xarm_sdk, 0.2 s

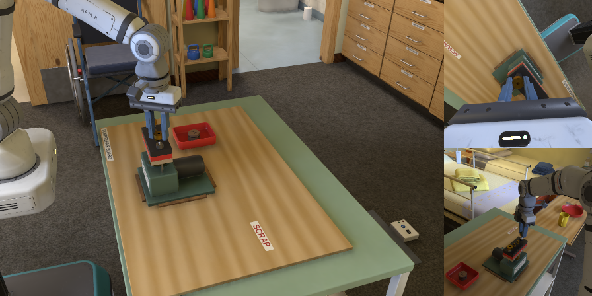R 466 -241 201, 0 0 -100, -86 51 0, 23. Base. Camera 367 -1162 746, 23 81 -54, 96 -27 0
arm.set_servo_cartesian([465.6, -240.7, 200.9, 179.9, -0.2, -120.8])
arm.set_gripper_position(178)
base.move(0.0, 0.0, 0.0)

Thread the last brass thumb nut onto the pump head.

arm.set_servo_cartesian([466.0, -241.2, 199.5, 179.6, -0.1, -120.9])
arm.set_gripper_position(0)
base.move(-0.1, 0.0, 0.0)
